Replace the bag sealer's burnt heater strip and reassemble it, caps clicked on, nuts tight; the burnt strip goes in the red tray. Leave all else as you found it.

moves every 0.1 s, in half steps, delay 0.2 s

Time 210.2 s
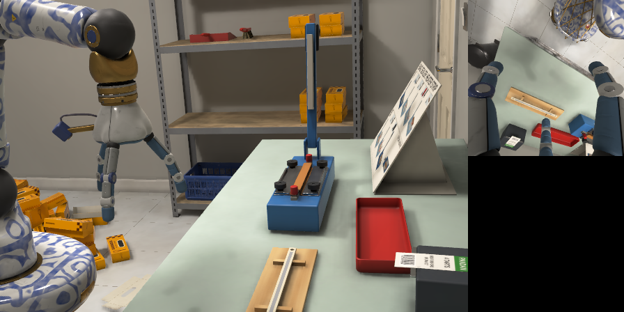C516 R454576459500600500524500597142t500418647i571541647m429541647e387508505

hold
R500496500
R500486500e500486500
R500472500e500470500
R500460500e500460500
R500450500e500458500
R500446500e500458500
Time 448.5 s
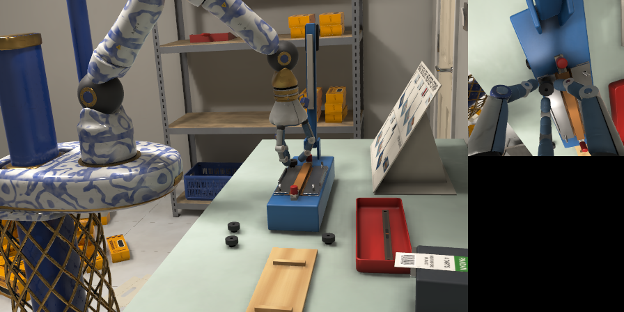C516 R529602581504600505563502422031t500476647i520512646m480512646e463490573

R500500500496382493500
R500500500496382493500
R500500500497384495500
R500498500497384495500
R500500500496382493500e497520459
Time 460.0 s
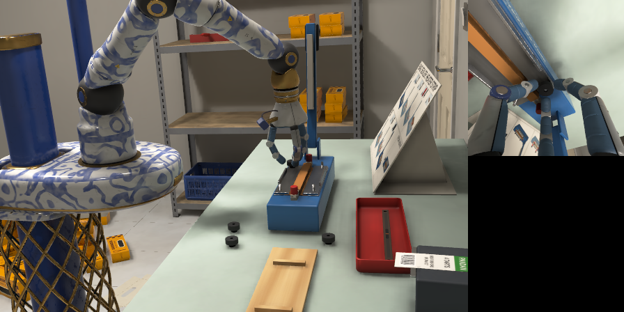C516 R529604581504600506456497590028t500478647i519511647m481511647e462503547

R500500500499476498500t500503499i496498498m503498498
R500500500t500507497i491494495m510495495
Rt500510495i488491492m514493493
R500500500500510500500
R500500500502550503500t500509496i489492494
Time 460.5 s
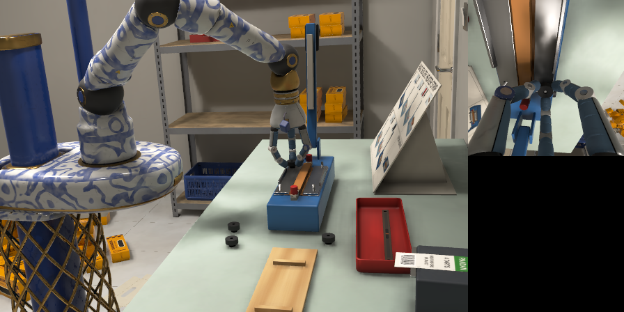C516 R529605581504600505423499564021t500481647i515510647m483509647e462505545

R500500500503594505500m512493494e501480523
R500498500504614507500i488493494m512492494
R500500500504616507500t500510495i486492492m513490493
R500500500504618507500t500512494i484491491m515490492
R499498498504618507500i483490490m515489491
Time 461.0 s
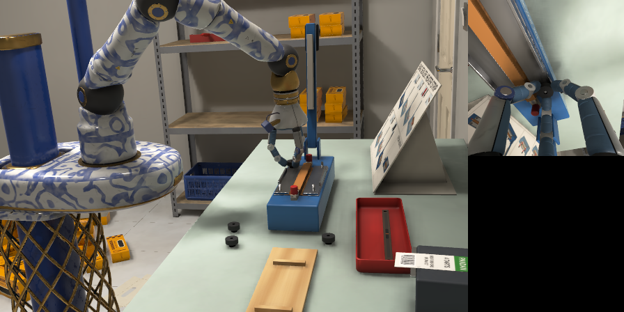C516 R529605581504600505472496596021t500482646i516509647m484510646e463501549

R499498498504618507500
R499498498504618507500
R499498498504616507500e502486532
R499498498504618507500
R499498498506618506500m513488492
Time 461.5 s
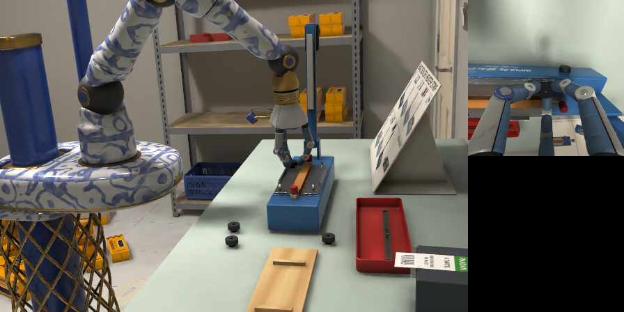C516 R529605581504600505581494558020t500482646i516509647m485511646e463494562

R497498499506618506500
R497498499504616507500
R497498499505616508500i481491489m512487492
R497498499504618507500
R497498499504618507500e501494528
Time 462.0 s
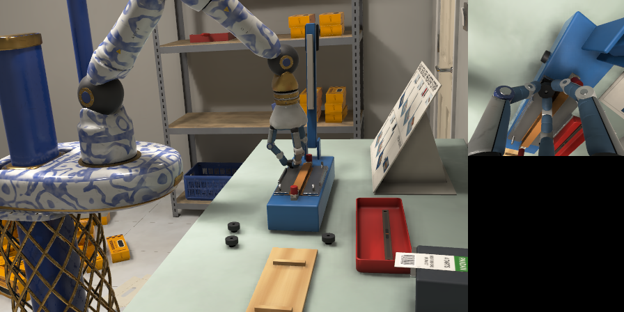C516 R529605581504600505593498463020t500482646i517509647m486511646e464491571

R497498499504618507500
R497498499504614507500
R498498501503590505500t500513494i482491490m511489494
R498498501502564503500
R498498501502554503500
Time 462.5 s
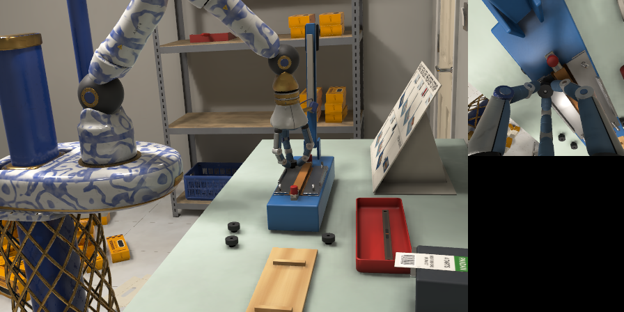C516 R530605580504600505508505400020t500481646i516508647m485509645e465490579

R498498501502552503500
R498498501502552503500
R498498501501552502500
R498498501501552502500m511488493
R498498501504554502500
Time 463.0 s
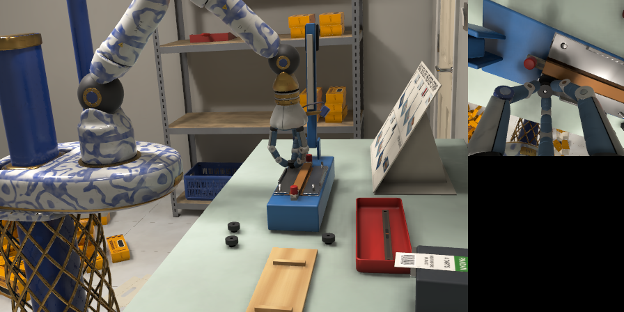C516 R529605580503600505450506414020t500481646i516508646m485509646e466489585

R498498501504554502500
R498498501502552503500
R500498500502552503500t501514493i482493490m510487493
R500498500501550502500
R500498500501538502500m508486493e501498504
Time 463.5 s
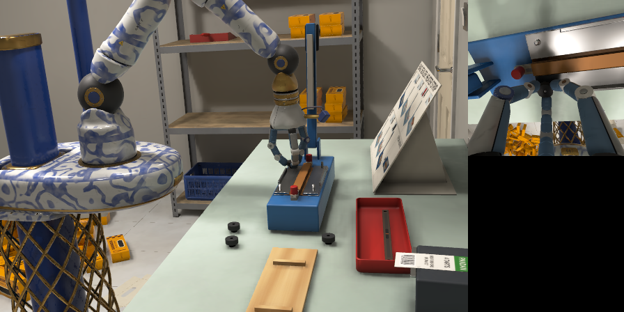C516 R529605580504600506414506449020t500481647i517507646m486510646e466489588

R500498500501526502500
R500500500500496500500t501514493i481495490m507485493
R500500500499486498500
hold
hold
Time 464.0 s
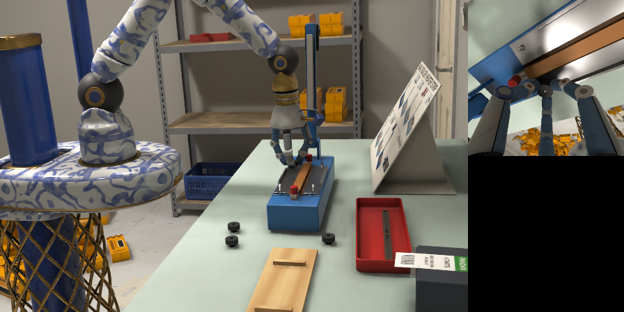C516 R529605581504600506406506466020t500481646i516507646m486509646e466489589

hold
R500498500500498500500t501511495i486496494m508492496
R500498500500496500500t500504499i495499499m502496499
R500496500500496500500t500499500i501500500m499500500
Rt500499500i501500500m499500500
Rt500498499i501501499m498500499
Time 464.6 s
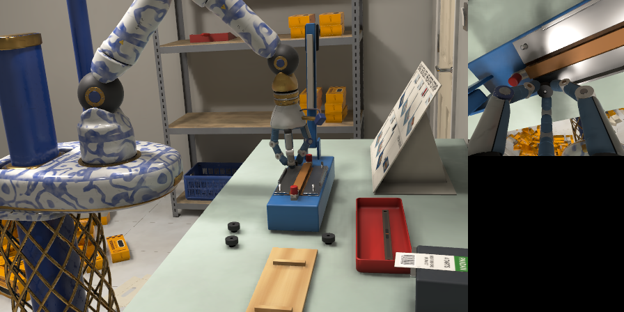C516 R529604580504600506407506463021t500480647i517507647m485510646e466489589

R500498500t500498499i501501499m498501499
Rt500496499i503502499m496501499
Rt500498500m497501500
R499496498t500498500i503503500m497501500
R500476493500494500500m498501501
R503458479500484500500i501502501m498501501
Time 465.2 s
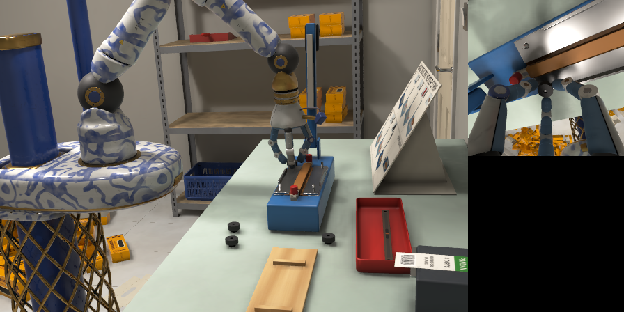C516 R529604581504600506408506462030t500476646i520509646m481512645e466489589

R506468443498460501500
R512488409498436501500i500501501m499500501
R517498394498426501500i500501500
R516500392497424499500m499500500
R514500393497422499500
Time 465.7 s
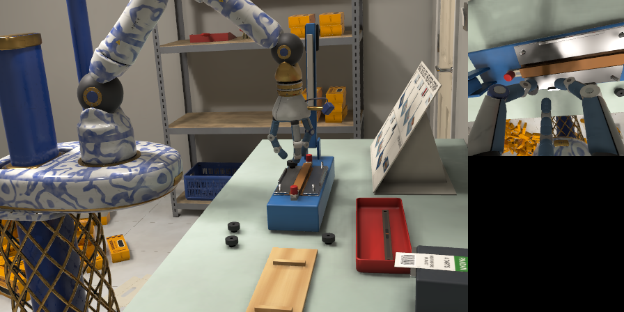C516 R531598566501600506427505432034t500475646i522512647m479513647e466490579

R514500393497422499500
R516500392496422498500
R514500393496422498500
R514500393496422498500
R515502395496422498500
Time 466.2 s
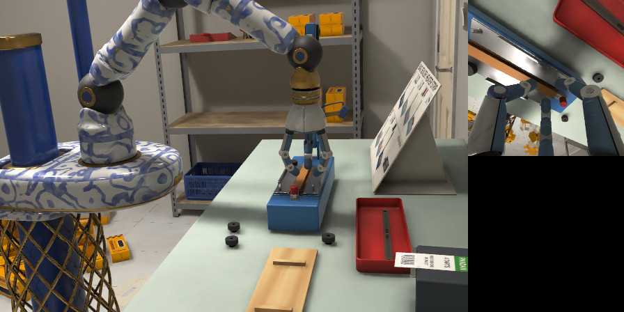C516 R535598536498600503492503400035t500475646i522513647m478513646e470500562

R515508395498418497500
R513520403498412497500
R509552432498402497500
R505578463499398498500
R503578486499414498500
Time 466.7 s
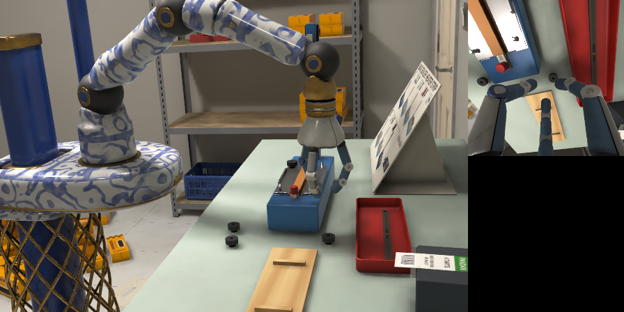C516 R539601509499600500566501424035t500475646i522513647m478513646e472515546

R501560497499438498500
R500532500499466498500
hold
hold
hold
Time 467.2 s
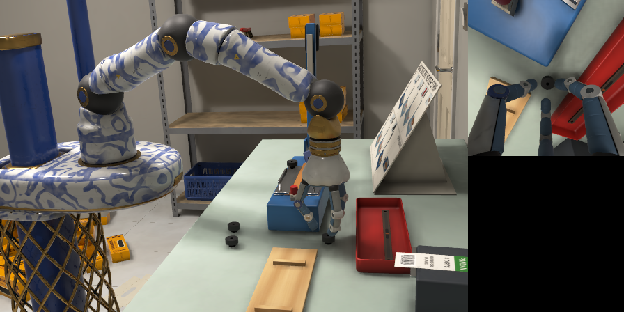C516 R539617506499600500597501474035t500475646i522513647m478513646e473523541

R499512503
R499526503
R501528502
R501524502
R500514500
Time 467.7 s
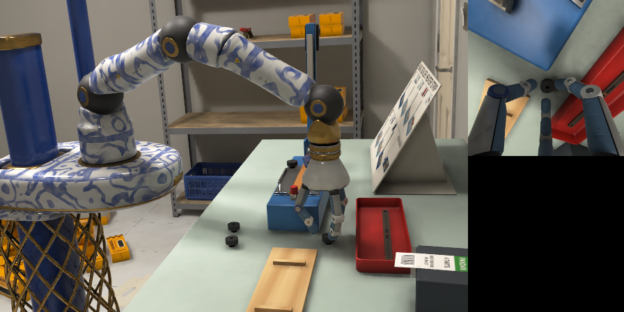C516 R539620506499600500596501474035t500475646i522513647m478513646e474525541

R500504500
R500500500
Rt500502500i498499500m502499500
Rt500504500i496498500m504498500
hold
Rt500504500i496498500m504498500
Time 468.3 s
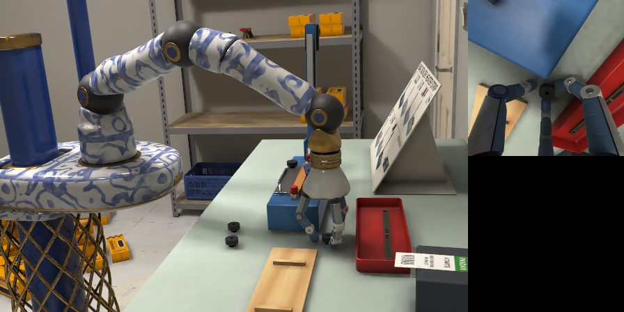C516 R539623506500600500596500474031t500477646i521512647m479512646e474526541

Rt500504500i496497500m504498500
Rt500504501i496497500m504498500
Rt500501501i499500500m501500500
Rt500502499i495498498m504498498
Rt500505496i491495495m508495495
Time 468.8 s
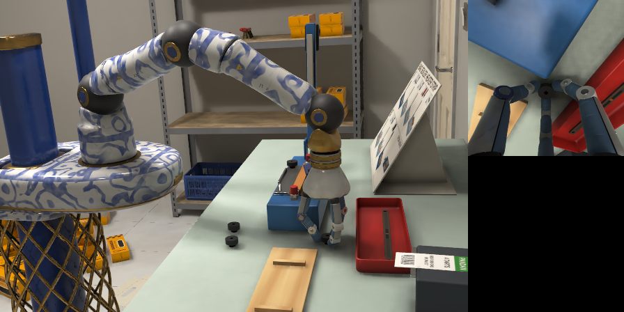C516 R539623506500600500596500474023t500481647i517510647m483510647e474526541

Rt500508496i488493494m511493494
hold
Ri490494495m510495496
hold
hold
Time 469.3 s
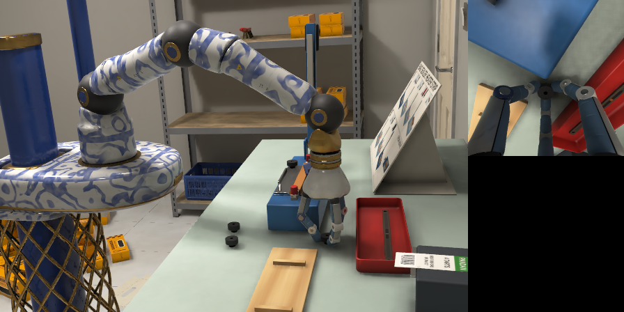C516 R539623506500600500596500474021t500481646i516509646m484509646e474526541

R500474500500480500500
R500448500500460500500
R499424503500438500500
R499412506501422502500
R498422516501408502500e473470496
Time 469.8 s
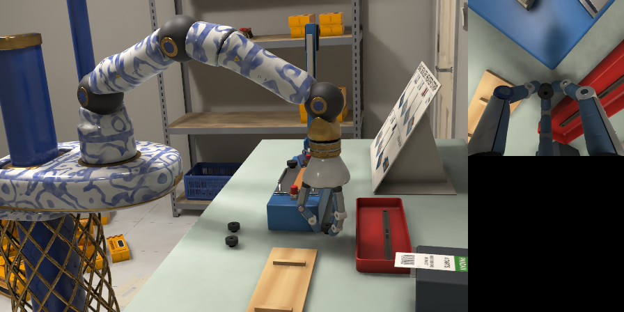C516 R539613507500600499600500502021t500481646i516509646m484509646e472521541

R497442528503400501500
R496462538503398501500
R496476545500396500500
R497488550500396500500
R495494551501396502500
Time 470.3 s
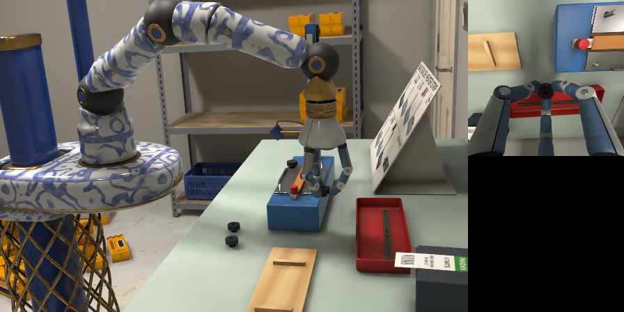C516 R539598515500600500558500581021t500481646i516509646m484509646e465512541

R494498554501396502500
R494500554502396499500
R494500554502396499500e485496488
R496500553501398502500t500508496i491493495m509494495
R495506544501416502500
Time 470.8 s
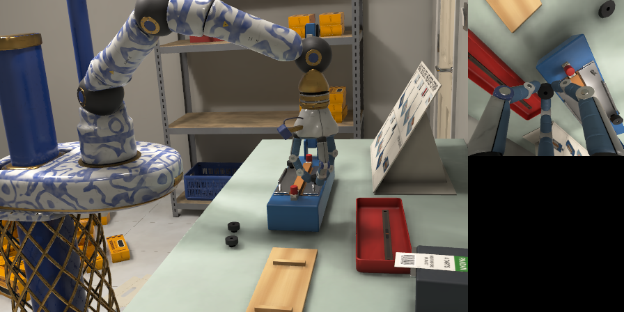C516 R537598529500600500464500593021t500481646i516509646m484509646e461509540

R496512534502436499500
R498508518502466499500
hold
hold
R500500500500500500500
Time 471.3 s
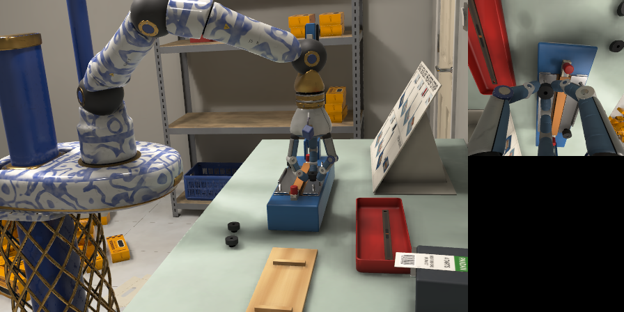C516 R537599537499600500424499565021t500481646i516509646m484509646e461509539

Rt500510496i489493494m511493495
R501504497t500512495i486491493m514492493
R501508497t500512494i486491492
R499510498m514491492
R498512501t500512494
R500512500
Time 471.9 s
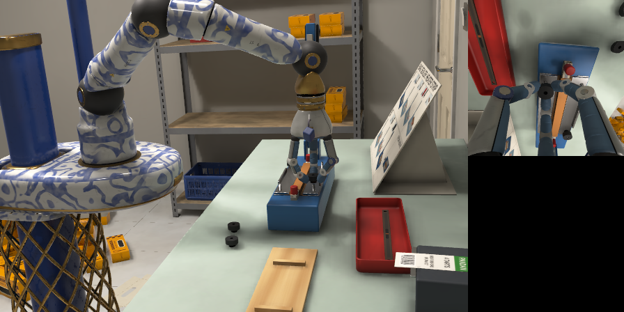C516 R537601536499600500424499565020t500481646i516509646m484509646e461510539

R500512500
R500500500
hold
hold
hold
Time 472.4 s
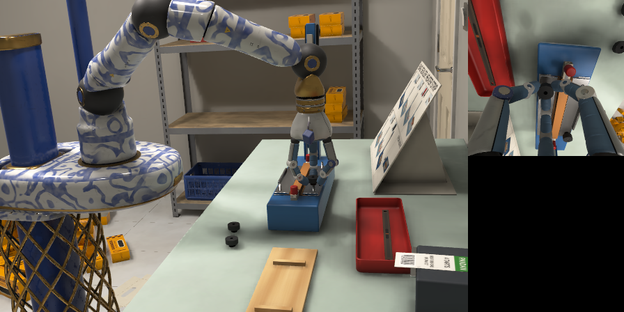C516 R537602536499600500424500565020t500481645i516508646m485509645e461510539

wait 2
Rm512491493
R500504500
R500508500
R500512500
R500516500
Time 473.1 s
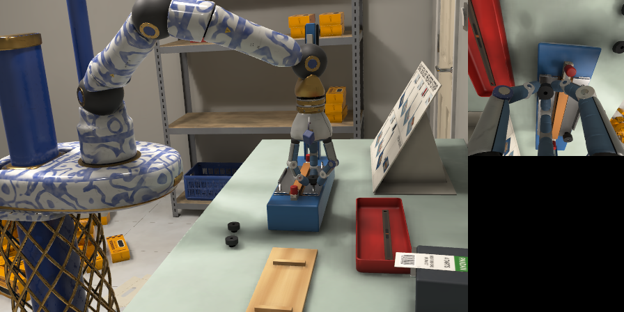C516 R537602536500600500424500565020t500481645i516508646m485508645e461510539

R500500500
hold
hold
hold
hold
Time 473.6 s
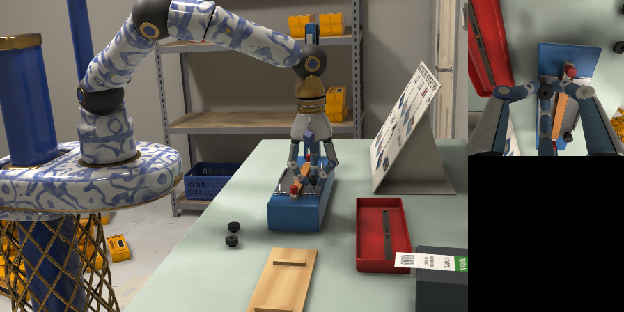C516 R537602536499600500424500565020t500481645i516508646m484508645e461510539

hold
hold
R500504500
hold
hold
hold
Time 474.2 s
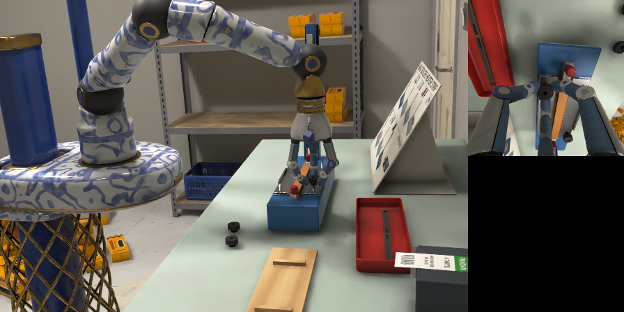C516 R537602536499600500424500565020t500481645i516508646m484508645e461510539

R500502500
R499500498t500513494i487490492m512492494
R497500499
R499498503
hold
R501502502
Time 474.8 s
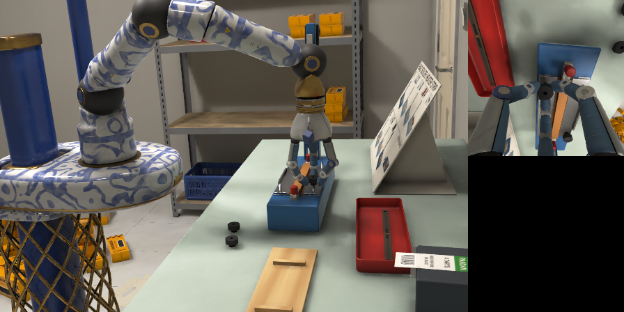C516 R536602537499600500424499565020t500481645i516508646m484508646e461510539

R502504499
R500506500
R500504500
R500504500
R500504500
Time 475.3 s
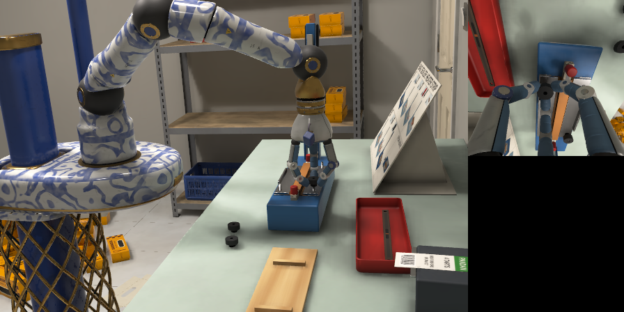C516 R537603537499600500424499565020t500481645i516508646m484508646e462511539

R500506500
R500506500
R500504500
R500504500
R500506500
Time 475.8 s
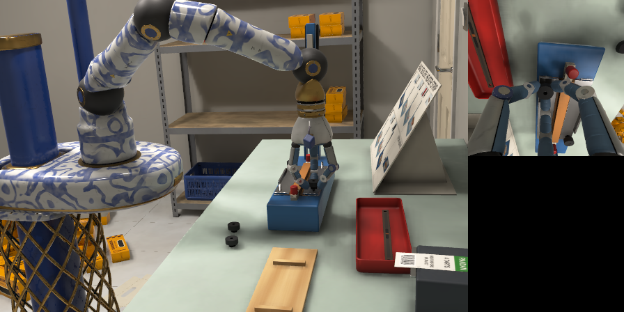C516 R537604537499600500424499565020t500481645i516508646m484508646e462511538

R500506500
R499504498
R499506498
hold
R500508500
R500506500
R500506500500500500500
Ri488489493
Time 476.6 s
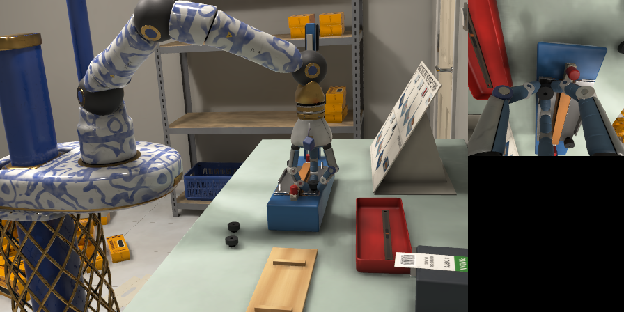C516 R537605537500600500424500565020t500481645i515508645m484508646e462512538

R499504498
R500500500
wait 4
R500502500500550500500
R500502500500600500500
R500502500500616500500
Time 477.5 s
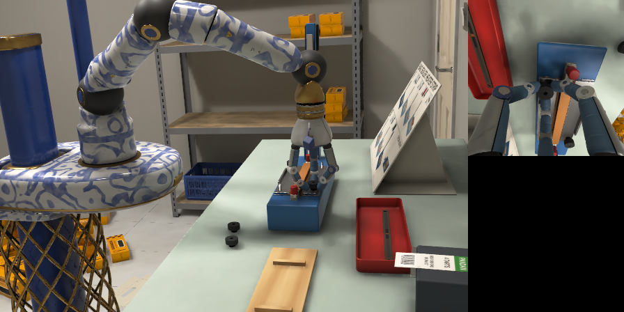C516 R537605537500600500435500576020t500481645i516508646m484509646e462510539

R500502500500616500500
R499502498500618500500
R499502498500618500500
R497502499501618502500
R497502499501618502500i486491493m512490494e511490524
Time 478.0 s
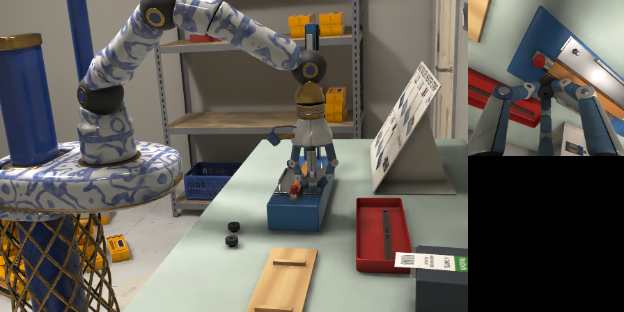C516 R537605537500600500539500592020t500481645i516508646m484509646e465505547

R498502501500618500500
R498502501500618500500
R498502501500618500500
R498502501501618502500
R498502501501618502500
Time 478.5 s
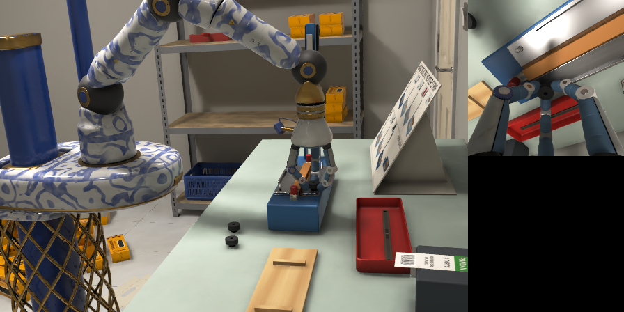C516 R537605536500600500600500506020t500482645i516508646m484509646e468502555

R498502501500618500500
R498502501500618500500
R499502503500618500500e511498524
R499502503500618500500
R499502503500618500500
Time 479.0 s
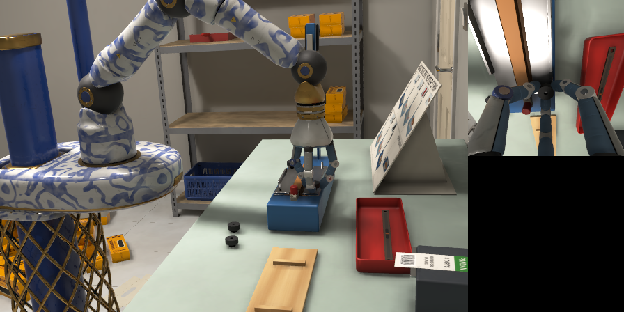C516 R537605536500600500548500412020t500482645i516508646m484509646e472501563

R499502503500618500500
R499502503500618500500
R501502502500616500500
R501502502500618500500
R501502502500618500500
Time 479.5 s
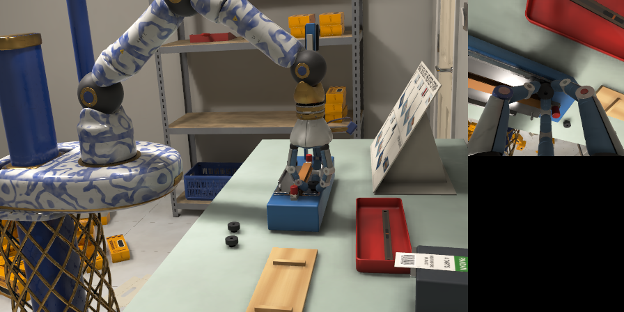C516 R537605536500600500443500418020t500482645i516508646m484508646e475501571

R501502502500610500500t500510496i490493495m509492495
R501500502500570500500t500503499i496497499m503497499
R501500502500518500500t500499500i501500500m499500500
R502498499500456500500t500499500i501501500m499501500
R502494499500406500500t500498500m498501500
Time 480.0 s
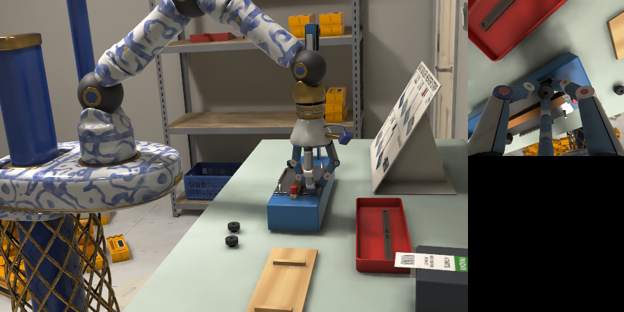C516 R537605537500600500402500480022t500481646i517509647m484509647e478502576

R500492500500384500500i501500500
R500494500500382500500i501500499
R500496500500382500500e483496463
R500496500500382500500t500501500
R499496498500382500500
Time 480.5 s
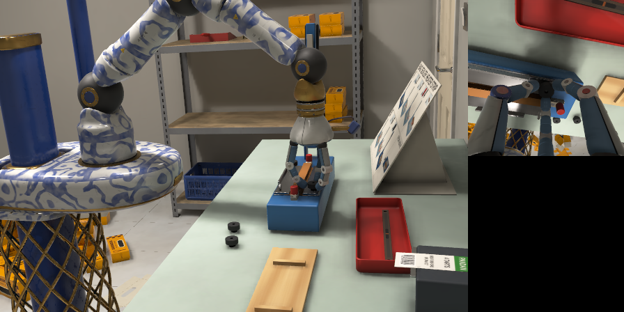C516 R537604537500600500466500406027t500478646i519510646m482510647e474501569

R500498500500382500500t500499500i501501500m498501500
R500498500501382502500t500499500
R499498498501382502500
R499500498500382500500t500499501m499501500
R500500500500382500500
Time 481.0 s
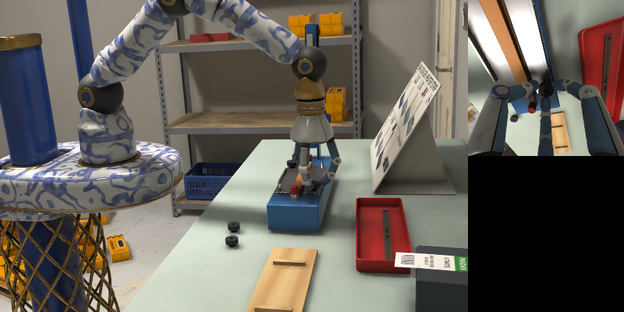C516 R537603536500600500570500429029t500478646i520511646m480511647e470501561

R500498500500382500500t500499501
R500500500500382500500t500499500i501501501
R500500500501382502500
R500500500501382502500
R500500500500382500500e486512464
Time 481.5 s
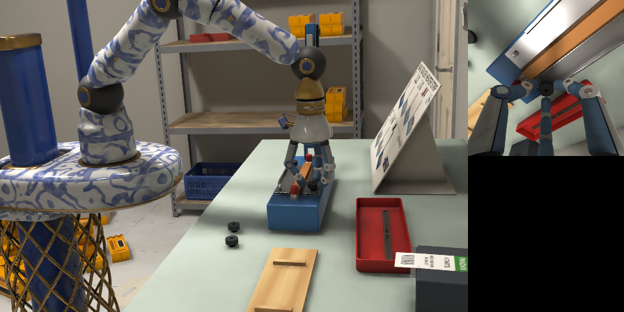C516 R537603536500600500594500533031t500477647i521512647m480512647e467502554

R500500500500382500500
R500502500500382500500
R500504500500382500500t500503500i497498500m503499500
R498506501500382500500t500505500i495497500m505497500
R500506500500390500500t500505500i495497500
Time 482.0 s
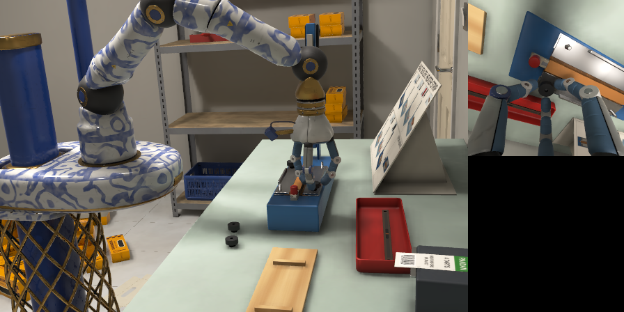C516 R537603536500600500512500599031t500477647i520512647m480512647e464506545

R500504500500430500500t500505500i495497500m505497500
Rt500501500i498498499m502499499
Rt500505497i492494495m508496496
Rt500510495i487490492m514493492
R500500500500508500500i488491493m513494493
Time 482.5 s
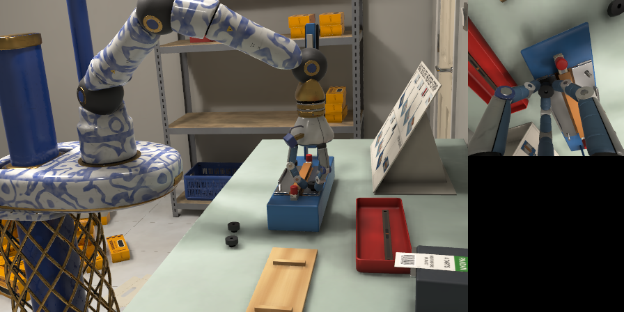C516 R537604537500600500460500592022t500481647i516510647m483509647e463508542

R500500500500550500500t500509496i489491494m512495494
R500500500500594500500
R500500500500614500500i488492494m511493494
R499500498500618500500t500511495i486492492m512491493
R499500498500618500500t500512494i484491491m514490492e508490523
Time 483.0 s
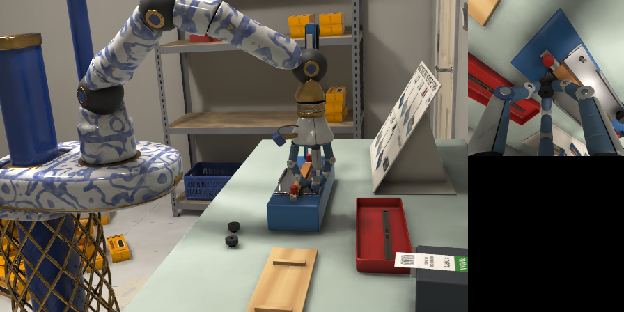C516 R537604537500600500506500600021t500482646i516509646m485510646e464507545

R499500498500618500500i483490491
R500498500500616500500
R500498500500618500500i484489491m515490492
R498500501500618500500
R498498501500618500500
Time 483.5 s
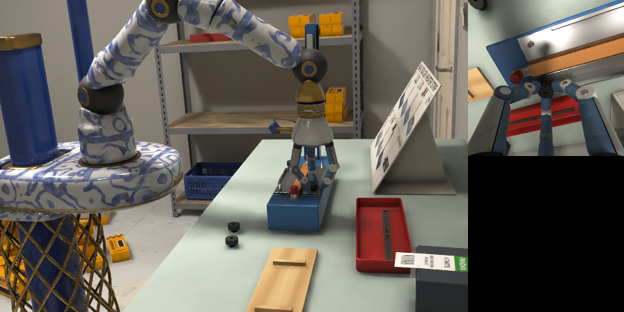C516 R537604536500600500596500527020t500482646i516509646m485509646e468503554

R500498500500618500500
R500500500500616500500
R498498501500616500500
R498498501500618500500
R500498500500618500500t500513494m513489492e511498524
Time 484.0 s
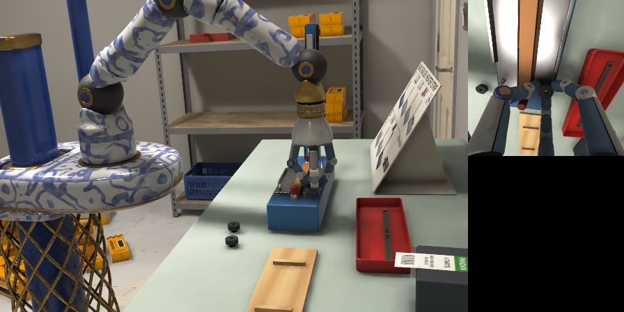C516 R537604536500600500567500426020t500482646i516509646m485509646e471501562

R500498500500618500500
R501498502500618500500
R501498502498618501500
R501500502498618501500
R500500500500618500500
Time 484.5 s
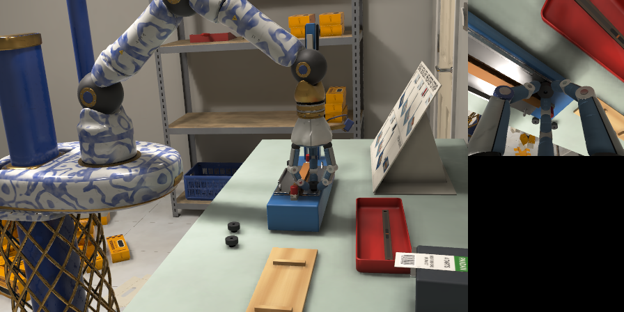C516 R537604536500600500462500407020t500482646i515509646m484509646e475501569

R500498500500618500500
R500498500500610500500t500510496i489492494m511492494
R501498502500570500500t500503498i496497498m504497498
R500498500500520500500t500499500i501500500m499500500
R502496499498456501500t500499500i501501500m499500500
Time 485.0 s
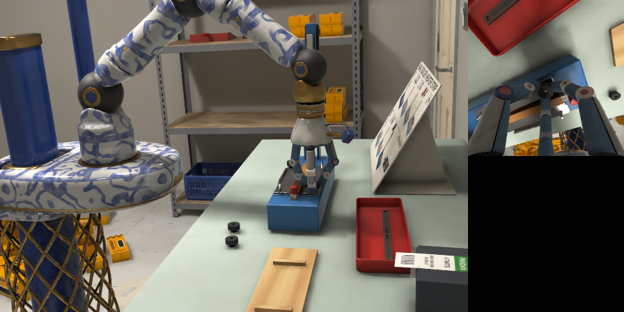C516 R537604536500600500403500475020t500481646i516509646m484509646e477502576

R500494500498406501500t500498500i501501500m498500500
R500494500500384500500t500498500i502500500m498501500e481490467
R499494498502380499500t500497500m498502500
R499496498502382499500t500499500
R500498500500382500500i502501500
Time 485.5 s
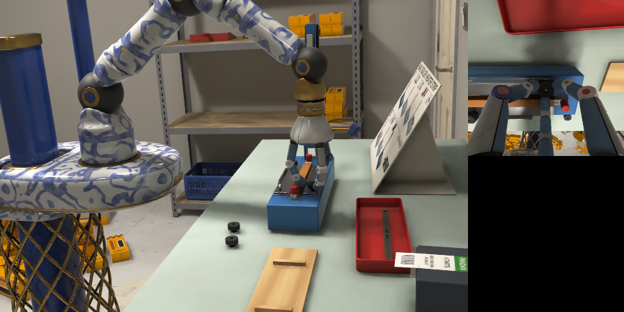C516 R537603536500600500446500416027t500478646i518511647m481510647e475501571

R500500500500382500500t500499500m499501500
R500500500500382500500t500499500
R500500500500382500500
R500500500500382500500
R498500501501382502500
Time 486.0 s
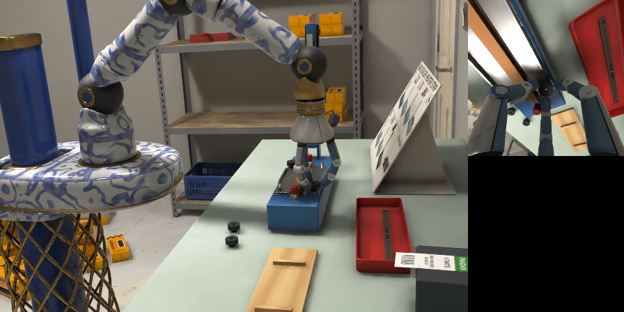C516 R537603536500600499553499415031t500477646i520512647m480512647e471500563

R497500499501382502500
R500500500500382500500
R500500500500382500500
R500500500500382500500e486510464
R500500500500382500500
